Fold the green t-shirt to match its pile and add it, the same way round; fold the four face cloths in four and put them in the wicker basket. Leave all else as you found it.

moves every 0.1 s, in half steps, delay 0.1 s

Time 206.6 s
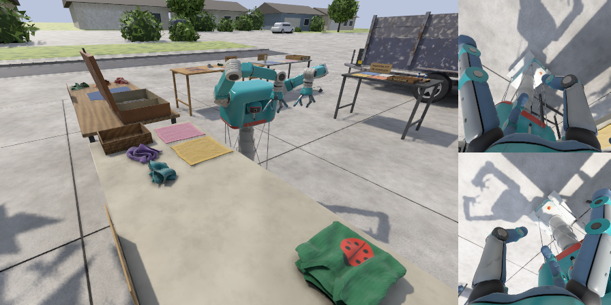C529 R574610592500600500452500588035t500476623i595500609m500524623r404500609e505544575 L632610623500600500547500412035t500524623i596500609m500476623r404500609e673562683

L498498499 B505517455
B505516446
R498498499500502500500 L498498499 B506515441
B508513437
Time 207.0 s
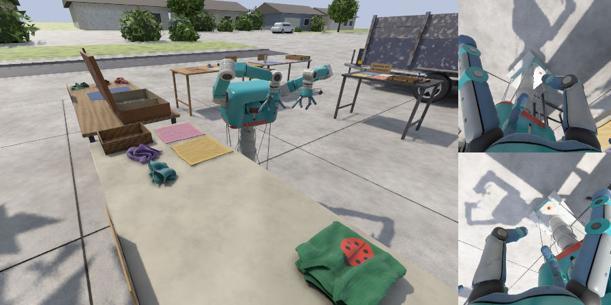C529 R567610587500600500462500593035t500476623i595500609m500524623r404500609e497544577 L627610611500600500537500407035t500524623i596500609m500476623r404500609e675562667

L500498500 B509511429
R498498499 L498498499 B510509421
B511506419
L498498499 B512504416
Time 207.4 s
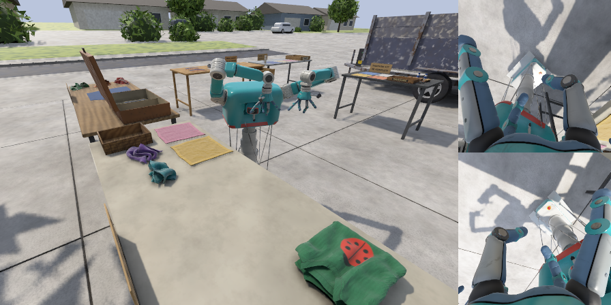C529 R554610579500600500480500598035t500476623i595500609m500524623r404500609e485544582 L618610593500600500520500402035t500524623i596500609m500476623r404500609e675562641

B512501414
B513498413
R497498500 B515495415
L498498499500502500500 B516492417
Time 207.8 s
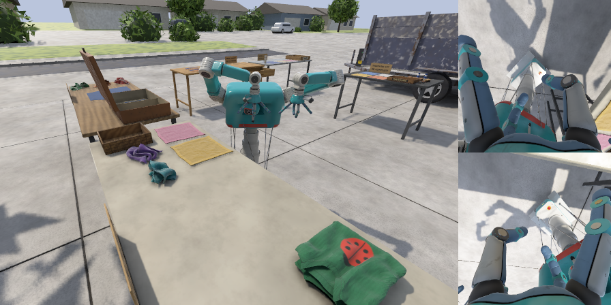C529 R534610574500600500505500600035t500476623i595500609m500524623r404500609e468544593 L599610571500600500495500400035t500524623i596500609m500476623r404500609e667562605

B516490420
B517487428
B517484436
B516481441
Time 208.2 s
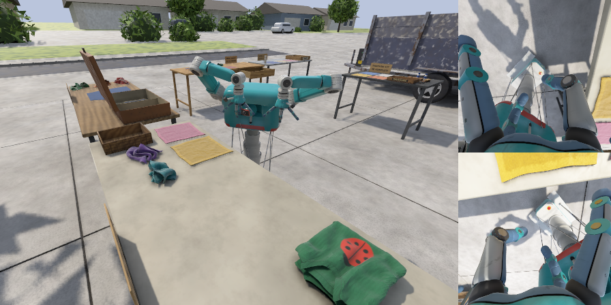C529 R510610573500600500533500594035t500476623i595500609m500524623r404500609e452544610 L572610551500600500466500406035t500524623i596500609m500476623r404500609e646562564

B515479443
B515476445
R500498500 B514473446
L502498501 B513471448
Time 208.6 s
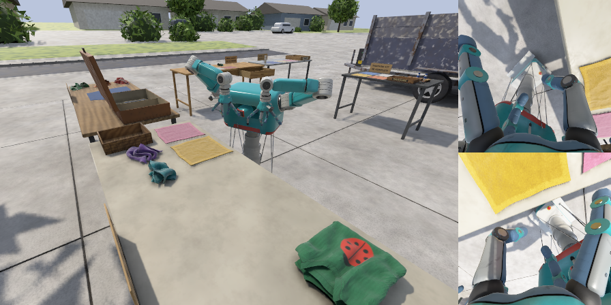C529 R491610575500600500554500584035t500476623i595500609m500524623r404500609e443544626 L545610540500600500445500416035t500524623i596500609m500476623r404500609e620562535

B512469452
B511466458
B510464462
B509462466
